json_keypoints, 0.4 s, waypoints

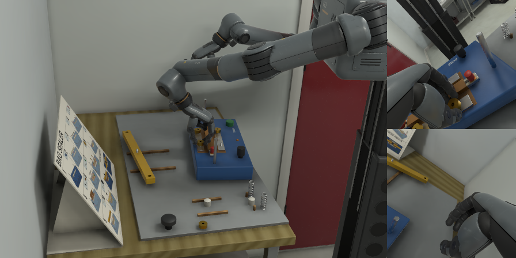R 480 -331 209, 0 -1 -100, 100 0 0, 27, tips 17 25 123, 25 68 124, 6 69 124, -13 40 66. L 496 -25 91, 1 0 -100, 100 9 1, 17, tips 17 -30 123, 25 -64 125, 6 -62 124, -14 -43 56. Base. Camera 591 1430 840, -4 -90 -44, -100 3 3
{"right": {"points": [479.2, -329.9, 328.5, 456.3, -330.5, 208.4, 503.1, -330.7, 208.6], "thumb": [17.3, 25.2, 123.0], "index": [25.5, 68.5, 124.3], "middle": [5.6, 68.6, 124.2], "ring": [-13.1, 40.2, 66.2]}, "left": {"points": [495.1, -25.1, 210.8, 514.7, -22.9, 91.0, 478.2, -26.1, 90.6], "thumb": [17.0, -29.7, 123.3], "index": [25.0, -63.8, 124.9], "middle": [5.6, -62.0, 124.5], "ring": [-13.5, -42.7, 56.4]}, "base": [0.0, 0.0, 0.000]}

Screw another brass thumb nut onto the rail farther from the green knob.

{"right": {"points": [479.3, -329.1, 328.0, 456.4, -329.7, 207.9, 503.3, -329.9, 208.1], "thumb": [17.2, 25.0, 123.0], "index": [25.2, 69.4, 124.3], "middle": [5.6, 68.8, 124.3], "ring": [-13.3, 40.2, 66.3]}, "left": {"points": [495.4, -25.7, 214.8, 514.1, -13.0, 95.1, 478.8, -36.1, 94.6], "thumb": [16.9, -26.4, 123.4], "index": [25.1, -67.3, 124.9], "middle": [5.6, -65.1, 124.4], "ring": [-13.5, -42.8, 56.5]}, "base": [0.0, -0.1, 0.000]}
